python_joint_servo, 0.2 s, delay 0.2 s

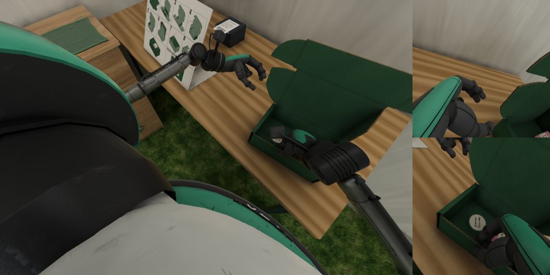R joints 25 36 -55 130 15 -85 64, 360 -28 843, -10 16 -98, 99 9 -9, 0, tips 16 39 124, 24 52 126, 7 50 124, -9 41 58, -21 40 52. L joints 19 44 -19 95 95 -45 14, 525 153 905, -7 -86 -51, -100 8 0, 45, tips 15 -17 125, 23 -76 126, 7 -77 125, -10 -41 66, -21 -39 59. Torso joints 274. Base. Head 35 59. Camera 93 39 1308, 34 30 -89, 57 -82 -5
right.servo_j([0.443, 0.622, -0.951, 2.271, 0.253, -1.478, 1.111])
right.gripper.move(0.000)
right.move_thumb(0.016, 0.039, 0.124)
right.move_index(0.024, 0.052, 0.126)
right.move_middle(0.007, 0.050, 0.124)
right.move_ring(-0.009, 0.041, 0.058)
right.move_little(-0.021, 0.040, 0.052)
left.servo_j([0.335, 0.760, -0.335, 1.661, 1.663, -0.785, 0.246])
left.gripper.move(0.045)
left.move_thumb(0.015, -0.017, 0.125)
left.move_index(0.023, -0.076, 0.126)
left.move_middle(0.007, -0.077, 0.125)
left.move_ring(-0.010, -0.041, 0.066)
left.move_little(-0.021, -0.039, 0.059)
torso.move(0.274)
base.move(0.000, 0.000, 0.000)
head.move(0.612, 1.024)

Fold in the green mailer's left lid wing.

right.servo_j([0.435, 0.623, -0.958, 2.254, 0.249, -1.460, 1.107])
right.move_thumb(0.020, 0.074, 0.104)
right.move_index(0.018, 0.032, 0.116)
right.move_middle(0.005, 0.035, 0.116)
right.move_ring(-0.010, 0.042, 0.057)
right.move_little(-0.021, 0.041, 0.052)
left.servo_j([0.339, 0.758, -0.337, 1.657, 1.662, -0.787, 0.246])
left.move_little(-0.022, -0.039, 0.060)
head.move(0.611, 1.024)
